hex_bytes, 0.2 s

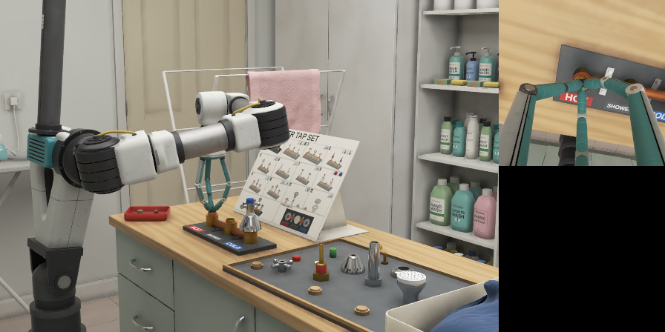R -111 480 1954, 0 100 0, 28 0 -96, 3, tips 0 -6 199, 8 5 199, -7 4 199. Base. Camera 1430, 0 18 98, 100 1 0

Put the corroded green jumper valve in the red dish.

8017FF79B800800800FFF800800800800800800800800800800800800
